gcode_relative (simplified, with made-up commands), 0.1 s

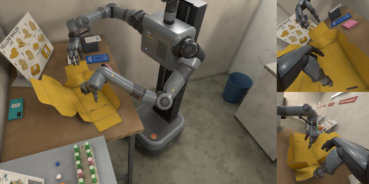R 485 -291 956, 8 35 -93, 72 62 30, 77, tips 17 -1 124, 28 90 125, 6 95 125, -13 40 66. L 542 -89 857, -1 -3 -100, -4 100 -3, 57, tips 16 4 124, 28 -96 125, 6 -44 74, -13 -40 66. Base. Camera 908 673 1743, -48 -49 -72, -75 66 5

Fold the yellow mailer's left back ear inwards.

T1 G91 G1 X4.6 Y22.2 Z-1.2 A-2.3 B0.5 C1.8 S60.2
T1 M100 (thumb) 0.1 3.2 0.2
T1 M100 (index) 0.6 4.2 0.1
T1 M100 (middle) 0.0 -4.1 0.0
T2 G91 G1 X-0.5 Y3.5 Z12.6 A-0.6 B0.3 C0.1 S58.0
